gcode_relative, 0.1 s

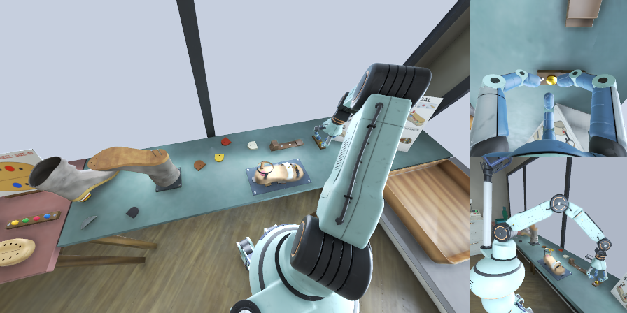R 356 -465 44, -1 1 -100, 77 -63 -2, 30, tips 0 -23 132, 20 11 133, -20 12 132. Base. Camera 38 183 717, 51 -21 -84, -38 -93 0

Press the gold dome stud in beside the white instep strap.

G91 G1 X0.3 Y-0.6 Z-1.9 A0.0 B0.0 C0.0 S29.7
